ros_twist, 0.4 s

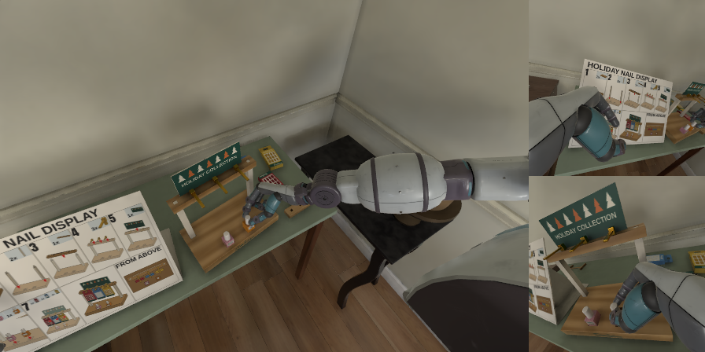R 506 -134 868, -18 74 -65, 98 19 -5, 2, tips 22 43 152, 24 75 155, 9 55 79. L 343 427 963, 10 -76 -65, -99 -13 0, 15, tips 22 -33 153, 23 -84 155, 9 -54 93. Base. Camera 140 -30 1510, 60 -25 -76, -38 -92 0

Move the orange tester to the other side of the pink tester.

right_twist: {linear: {x: 0.002, y: -0.001, z: -0.023}, angular: {x: 0.00, y: 0.00, z: 0.00}}
right_gripper: {position: 0.000}
right_thumb: {thumb_x: 0.000, thumb_y: 0.000, thumb_z: 0.000}
right_index: {index_x: 0.000, index_y: 0.000, index_z: 0.000}
right_middle: {middle_x: 0.000, middle_y: 0.000, middle_z: 0.000}
left_twist: {linear: {x: 0.000, y: 0.000, z: 0.000}, angular: {x: 0.00, y: 0.00, z: 0.00}}
left_gripper: {position: 0.015}
left_thumb: {thumb_x: 0.000, thumb_y: 0.000, thumb_z: 0.000}
left_index: {index_x: 0.000, index_y: 0.000, index_z: 0.000}
left_middle: {middle_x: 0.000, middle_y: 0.000, middle_z: 0.000}
cmd_vel: {linear: {x: 0.000, y: 0.000}, angular: {z: 0.000}}
